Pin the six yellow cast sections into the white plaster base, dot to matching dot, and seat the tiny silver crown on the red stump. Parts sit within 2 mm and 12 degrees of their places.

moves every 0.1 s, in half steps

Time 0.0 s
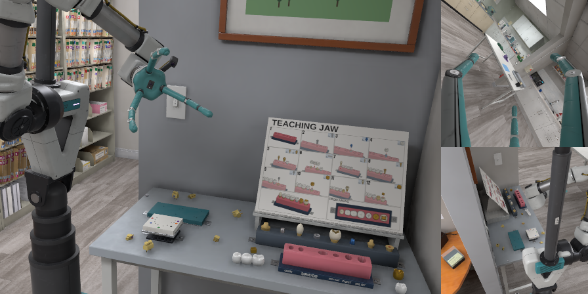C517 R477538452544507410417464457175t500404700i583548700m417548700e397479465

R499498503t500502500i498499500m502499500
Rt500506500i493496501m507496501
Rt500524505i477487506m523487506
Rt500528506i476486506m524486506
Rt500528504i475486504m525486504
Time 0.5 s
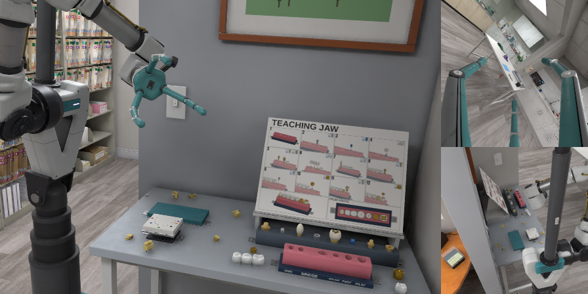C517 R477538452544507410417464457131t500428704i562536705m438536705e397479465

Rt500528502i475486502m525486502
Rt500523500i475486500m521488500
Rt500517498i476486498m516490498
Rt500511497i476486496m510494497
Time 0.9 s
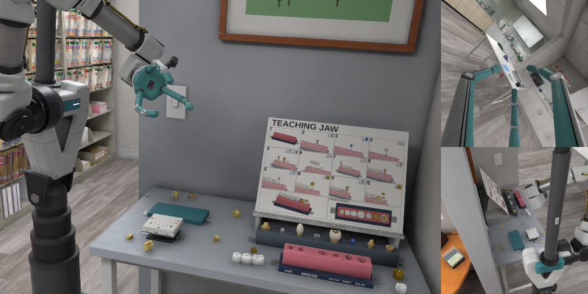C517 R477538452544507410417464457064t500459705i530518706m466520706e397479465

Rt500510497i477486495m509495497
Rt500510496i477487493m508495496
Ri478487491m508496496
Ri478488489
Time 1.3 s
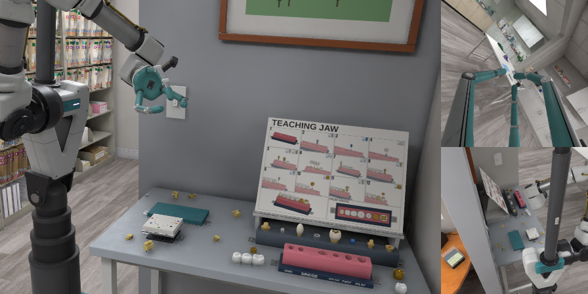C517 R477538452544507410417464457023t500473700i500500697m477513700e397479465

Ri481489489
Ri486492490
Ri491495491
Ri494497492
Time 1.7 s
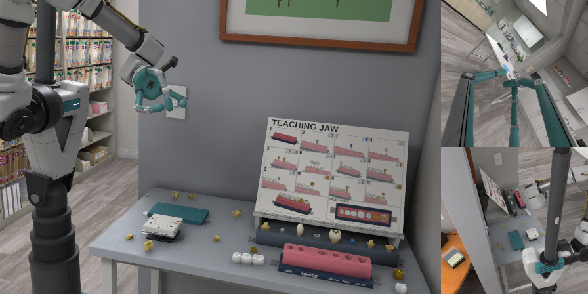C517 R477538452544507410417464457038t500473700i479488683m479513699e397479465

R496496506i496497492
R496494506i496497492
Ri496498492
R498496505i496498492
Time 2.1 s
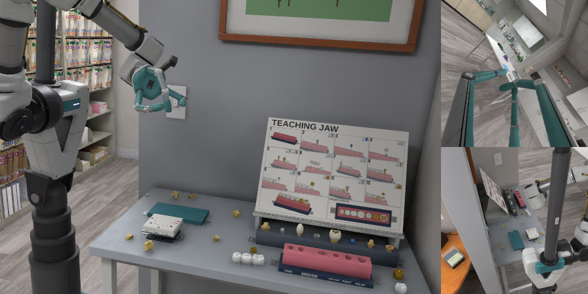C517 R477538453544507410417464457042t500473700i473484672m479513699e397479465

Ri497498492
Ri497498492
Ri497498492
R498500505i498499492
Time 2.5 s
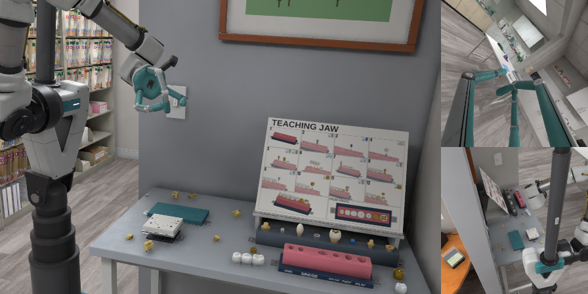C517 R477538453544507410417464457046t500473700i468482661m479513699e397479465

R495510513505498502500i498499492
R494524527512494508500i498499492
R490550546525490513500i499499492
R488572565537484518500i499499493
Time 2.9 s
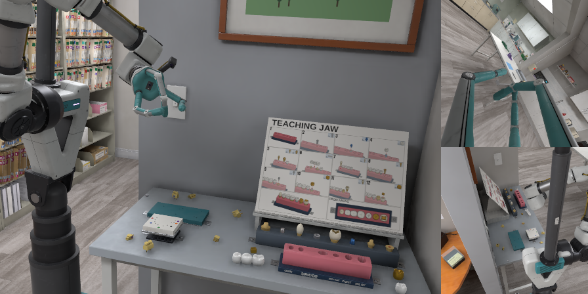C517 R476542456546515412420464452048t500473700i466480650m479513699e398479464

R486590581546482523500
R485600588549478526500i500500498e517530455
R486606590552478527500e520536452
R486608590554478526500e524542445
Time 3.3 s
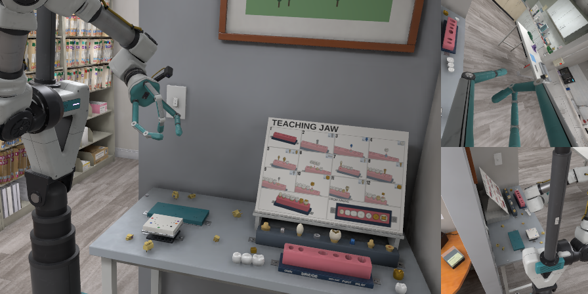C517 R474561471551544426432468434048t500473700i465480646m479513699e401484457

R486608590554478526500e527550438
R486608590554476526500e530558434
R487610589554476526500e531566431
R487610587555476526500e532576429
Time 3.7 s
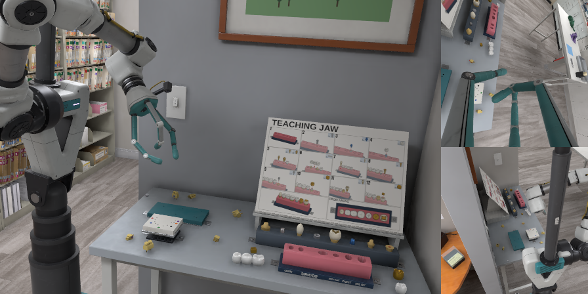C517 R472582488550572451446482418048t500473700i466480646m479513699e407492448

R488612586555476526500e533584426
R488612586555476526500e533594428
R491610583553476525500e532600431
R491602577547478522500e529598437
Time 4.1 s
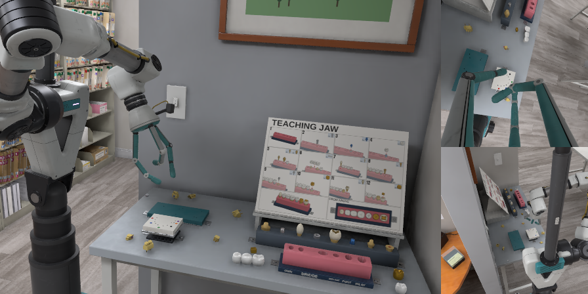C517 R469603504542589483459502409048t500473700i466480646m479513699e414507438

R492580561539482518500
R494556545529486511500
R497532528
R498514514508496503500
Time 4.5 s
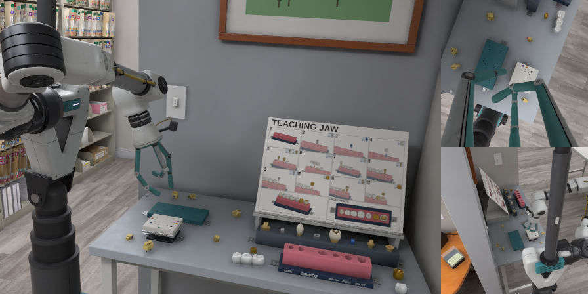C517 R468615514534594504466516407048t500473700i466480646m479513699e417518432

hold
hold
hold
hold
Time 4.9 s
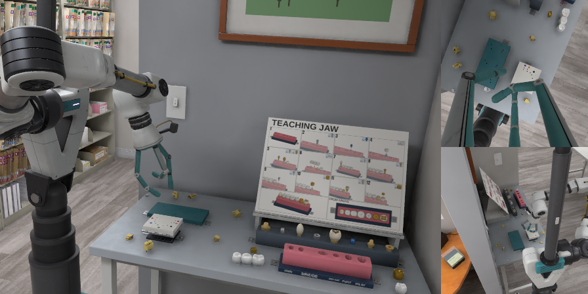C517 R468616514534594505467517407048t500473700i466480646m479513699e417519431

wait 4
R506500517502500505500
R514504535505498511500
R530510566510496522500
R543516590514494531500
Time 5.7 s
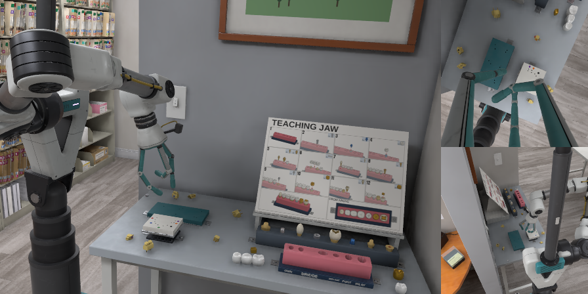C517 R470617519528596508467517407048t500473700i466480646m479513699e422521434

R553522612520494539500e594560558
R559526625522492545500e601570573
R561526630523492547500e601586584
R562528632523492547500e599600594
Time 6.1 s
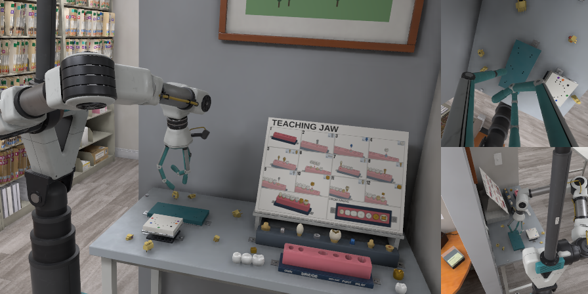C517 R477621540502598519466518408048t500473700i466480646m479513699e440531448

R559530631524494544500e588602598
R555532627523494540500
R544540607519494533500
R533550584514496527500
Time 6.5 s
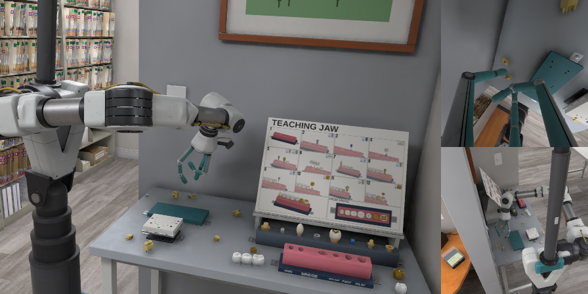C517 R485627562476592530465520409048t500473700i466480646m479513699e454548466

R518556554509498516500
R506558532
R498550516
R497536508
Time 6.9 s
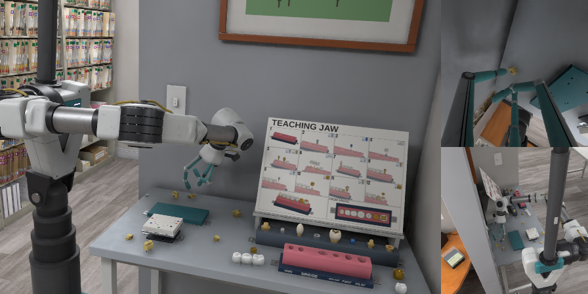C517 R487636569469589533464521409048t500473700i466480646m479513699e457558474

R498520505
hold
hold
R498500501
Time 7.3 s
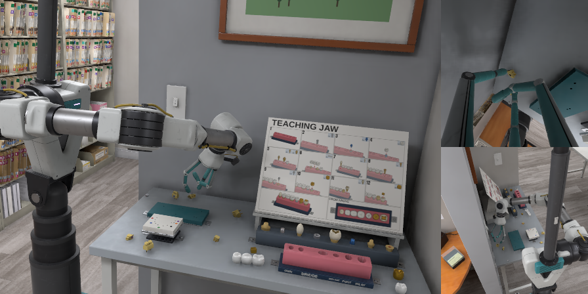C517 R487639570469589533464522409048t500473700i466480646m479513699e457560474

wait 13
R498500501
hold
hold
hold
R498502505
R496508506
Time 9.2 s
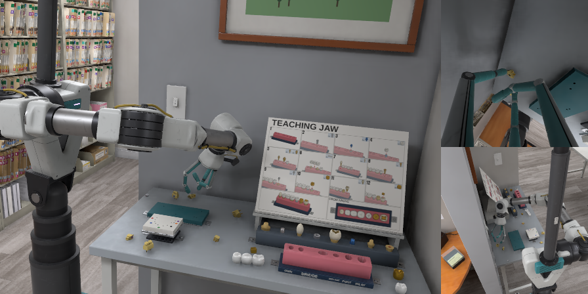C517 R487639569469589534464522409048t500473700i466480646m479513699e457560474

R495514509499500503500
R494520511
R495524513
R495524513
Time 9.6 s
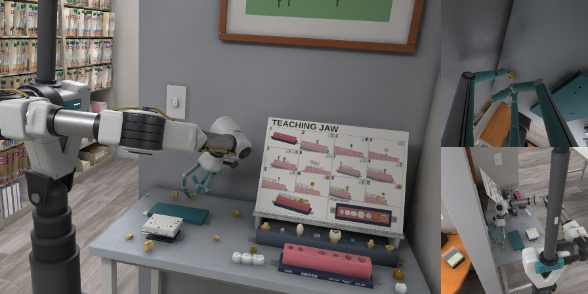C517 R486642571468589533464521409048t500473700i466480646m479513699e458562475

R494518511
R495512509
hold
R497502503
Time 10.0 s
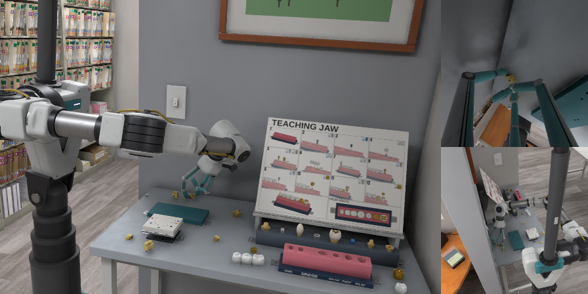C517 R486645572468589533464521409048t500473700i466480646m479513699e458564476

hold
hold
Rt500503501m503498501
hold
Rt500504501m504497501
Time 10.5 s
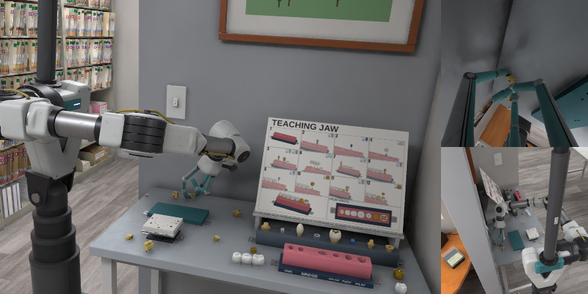C517 R485645572468589533464521409045t500475701i466480646m481511700e458564476

Rt500505500m505497500
Rt500506499m505497499
Rt500506499m505497499
Rt500506499m506496498
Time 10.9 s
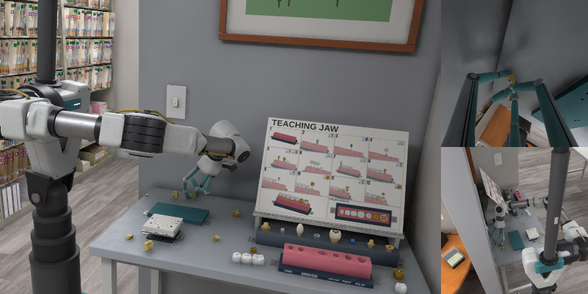C517 R485645572468589533464521409038t500481701i466480646m486509700e458564476

Rt500506499m506495498
Rt500507499m506493498
Rm504491498
Rt500508498
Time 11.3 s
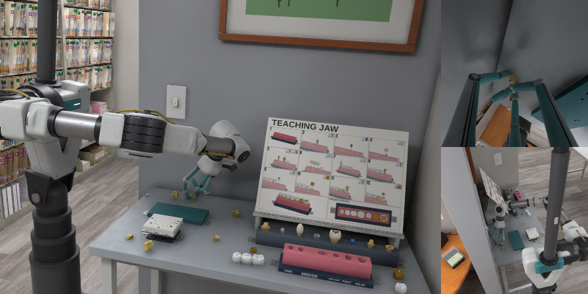C517 R485645572468589533464521409036t500483701i466480646m486510700e458564476

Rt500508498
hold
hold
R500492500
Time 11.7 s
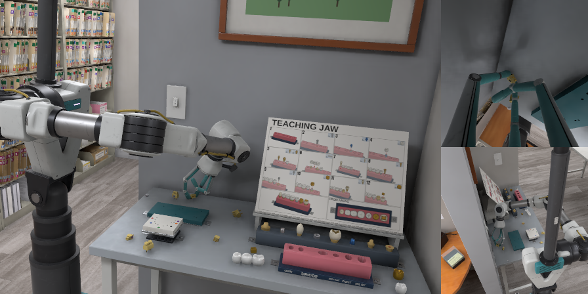C517 R485645572468589533464521409036t500483701i466480646m485510701e458564476

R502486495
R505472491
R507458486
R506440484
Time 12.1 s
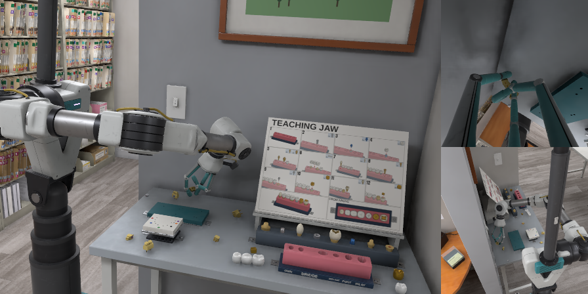C517 R486642571468589533464521409029t500489699i466480646m489503699e458562475

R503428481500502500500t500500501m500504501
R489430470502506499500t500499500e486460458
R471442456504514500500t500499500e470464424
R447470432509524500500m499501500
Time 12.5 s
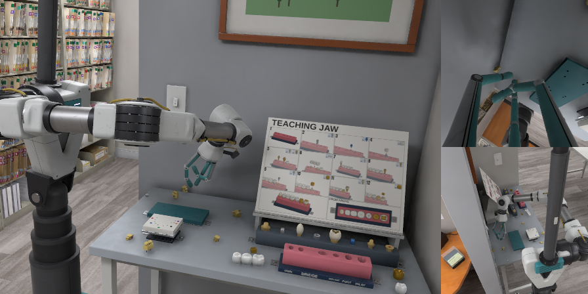C517 R485631566470589535461522411029t500489699i466480646m489507700e455555468

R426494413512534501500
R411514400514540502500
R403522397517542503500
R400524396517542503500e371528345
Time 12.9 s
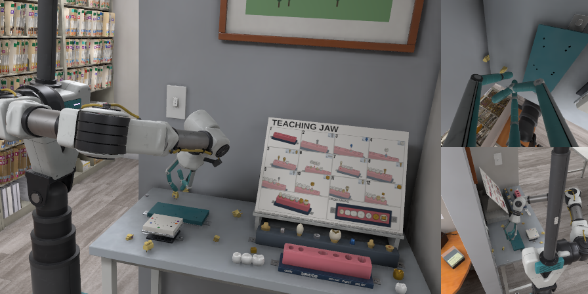C517 R473631550479585548442529424030t500489699i466480646m489507700e441556440

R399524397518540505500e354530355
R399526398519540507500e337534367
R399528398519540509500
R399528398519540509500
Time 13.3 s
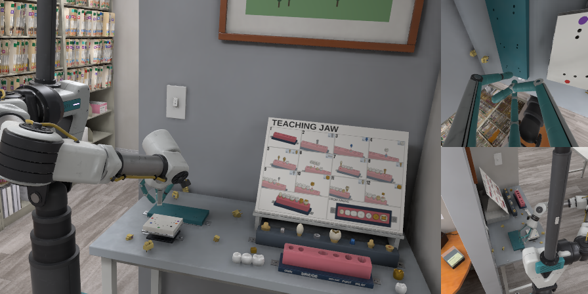C517 R457635532490579561425534444030t500489699i466480646m489507700e414561416

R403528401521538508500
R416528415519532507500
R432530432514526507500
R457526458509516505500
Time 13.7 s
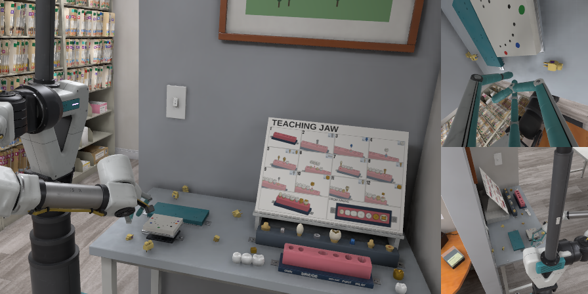C517 R443640517501571570414536465030t500489699i466480646m489507700e382568404

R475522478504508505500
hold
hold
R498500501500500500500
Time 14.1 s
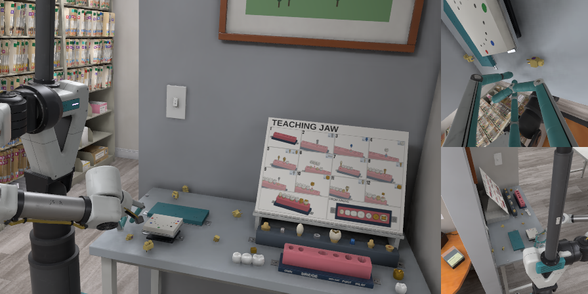C517 R440643514502570572412535468030t500489699i466480646m489507700e376570403

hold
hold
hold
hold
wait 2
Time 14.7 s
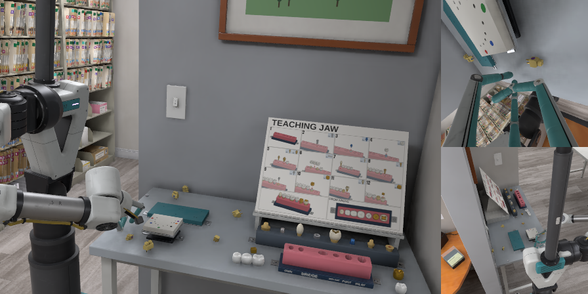C517 R440643514502569572412535469030t500489699i466480646m489507700e375570403

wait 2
Rt500497499m497502499
hold
Rt500496500m496502500
Rt500495501m495503501
Rt500494501m495503501
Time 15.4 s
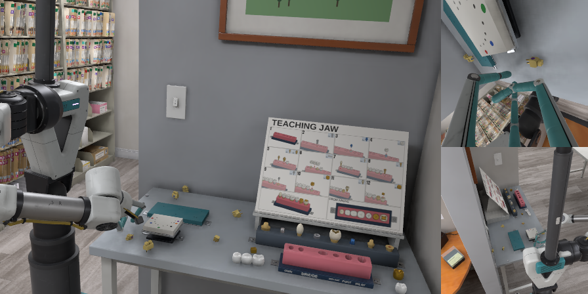C517 R440643514502569572412535469037t500484699i466480646m484510699e375570403

Rt500495500m495503500
Rt500495500
Rt500495500
Rt500497500
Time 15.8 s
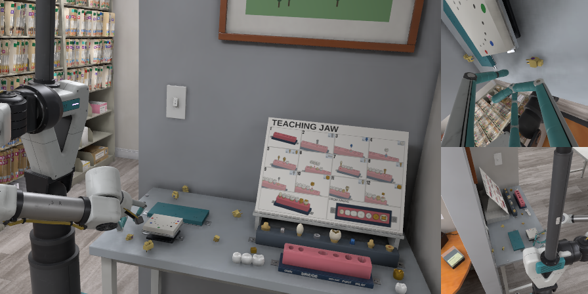C517 R440643514502569572412535469045t500477699i466480646m479512699e375570403

hold
hold
R501494502
R500488500
R499478498
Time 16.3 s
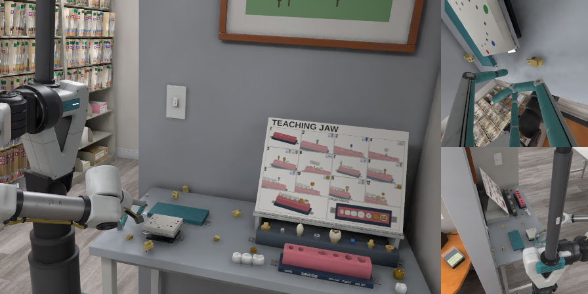C517 R440642513502569572412535469046t500476699i466480646m479512699e375570403

R498470496
R498466496
R498466496
R498470496
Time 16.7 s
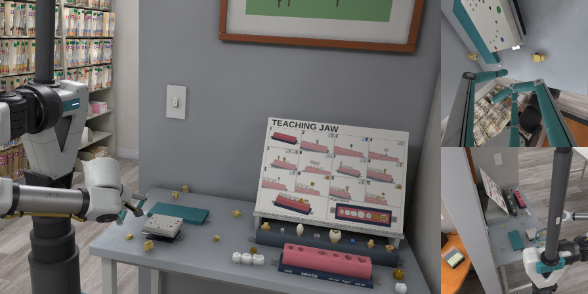C517 R440637512502570572412535469046t500476699i466480646m479512699e373568403

R499476498
hold
hold
hold
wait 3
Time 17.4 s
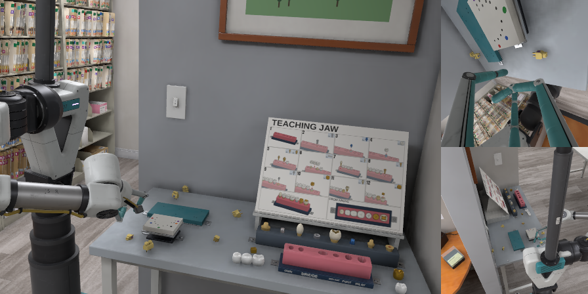C517 R440635512502569572412535469046t500476699i466480646m479512699e372567403

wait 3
R505490515493502499500e513488501
R515482533485506496500e538472502
R532468560470510492500
R547458584457514487500
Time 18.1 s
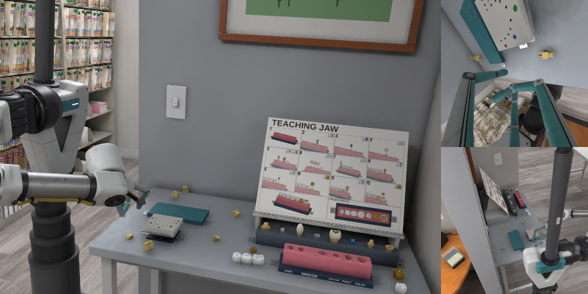C517 R443633516505575566412535468046t500476699i466480646m479512699e380563404

R556450600447518484500e695392563
R559446607444520483500e717390602
R560446609444520483500e719410636
R558448610446520483500e704412665
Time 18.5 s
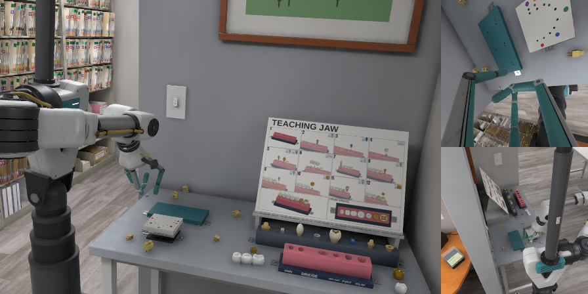C517 R453626531518590539412532466046t500476699i466480646m479512699e416545420

R550456596455518483500e661420667
R537466573466514487500
R521476546478510490500
hold
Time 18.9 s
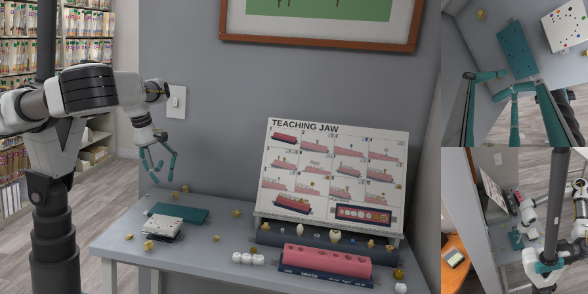C517 R461620543528595516411532467046t500476699i466480646m479512699e439533445

R501494508
hold
hold
hold
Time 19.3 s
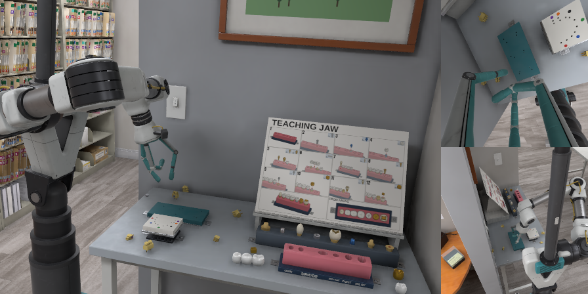C517 R462619544529595514411532467046t500476699i466480646m479512699e440532447

hold
hold
hold
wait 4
R501500506497488499500
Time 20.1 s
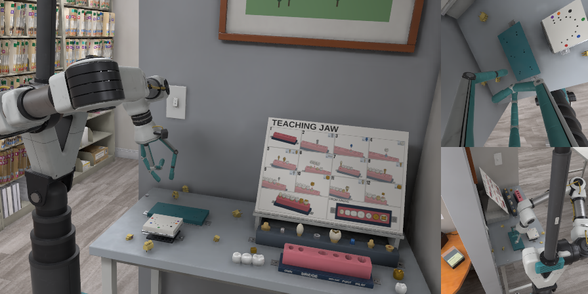C517 R462619544529595514411532467046t500476699i466480646m479512699e440532447

R504502514496476495500
R507506525492454493500
R509508535490434487500
R512510541487418482500e509518500
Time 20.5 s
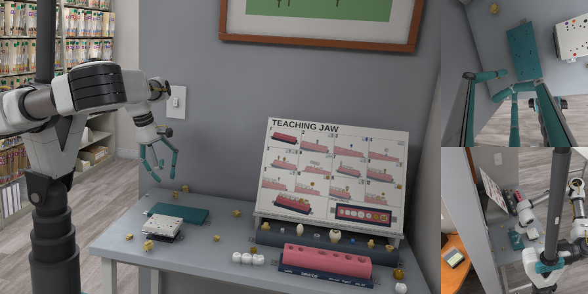C517 R463620547529594517423534446046t500476699i466480646m479512699e441534448

R513510544486410478500e510518502
R514512546487408475500e509518505
R515512548486406473500e510518507
R515512548485406472500
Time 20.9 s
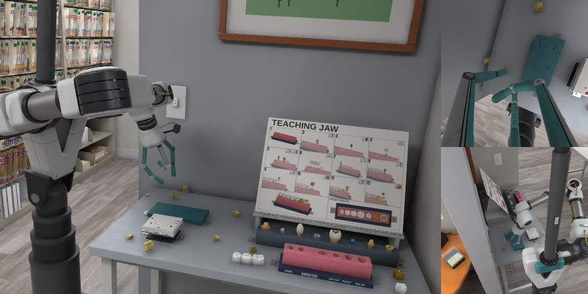C517 R466622555530592526466536413046t500476699i466480646m479512699e443536450

R514512546486406469500
R514512546485408467500
R514514546486410465500e509518505
R515514548485410463500e509510511
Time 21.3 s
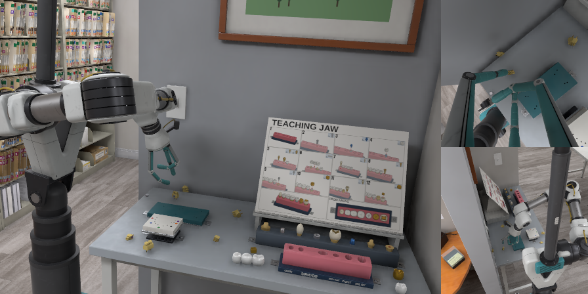C517 R468624563531589535524528407046t500476699i466480646m479512699e445539452

R515512548485410461500
R515512548485412456500
R515512548485412456500
R513512549486414454500
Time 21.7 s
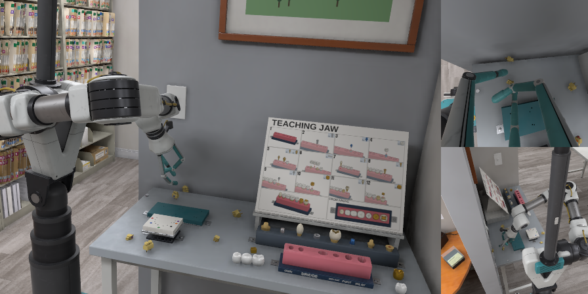C517 R471627572531585544572509431046t500476699i466480646m479512699e448540456

R513514549485414452500e510504517
R515514548484416450500
R514514546484420450500
R513520543486428454500
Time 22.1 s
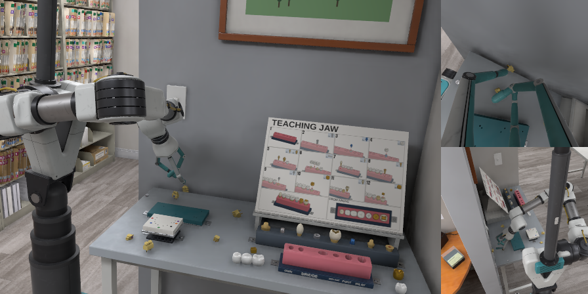C517 R473629581531580552595480475046t500476699i466480646m479512699e450541460

R511526534488440459500
R506538524494458472500
R502544514497476484500e509522511
R501542508499490492500e509524509
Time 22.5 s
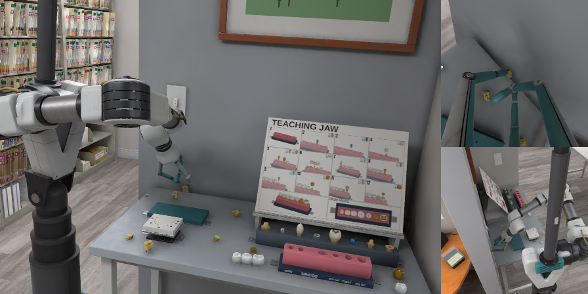C517 R475635585530577557592462503046t500476699i466480646m479512699e452543463

R500530504
R499518503
hold
hold
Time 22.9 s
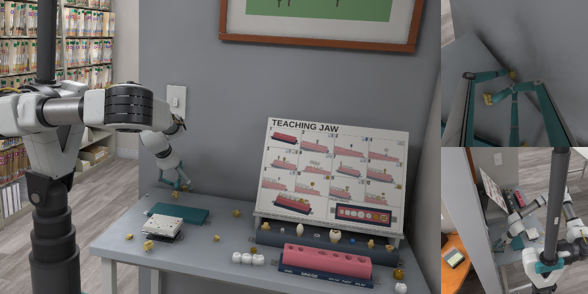C517 R475639586530576557592460505046t500476699i466480646m479512699e453546464

hold
R497498503
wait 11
R500502504500498500500
R501504506497496499500
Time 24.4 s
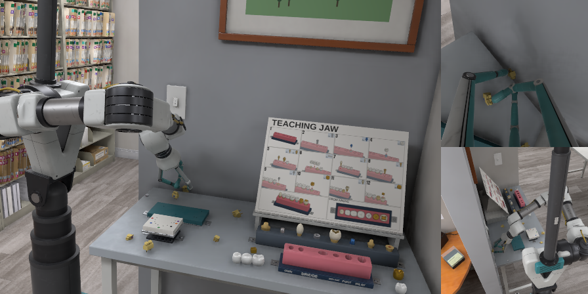C517 R475639586530576557592460505046t500476699i466480646m479512699e453546464

R502508510
R503512512497496497500
R502514514
R504512514499498498500
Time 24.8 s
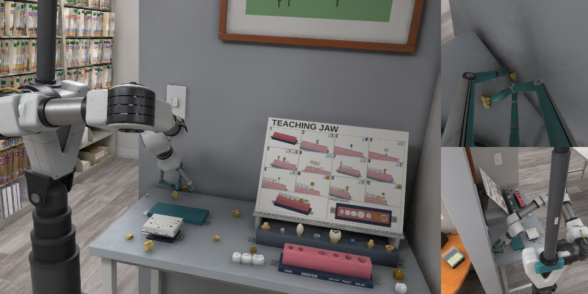C517 R476641587530577556591459508046t500476699i466480646m479512699e454547466

R503510512
hold
hold
hold
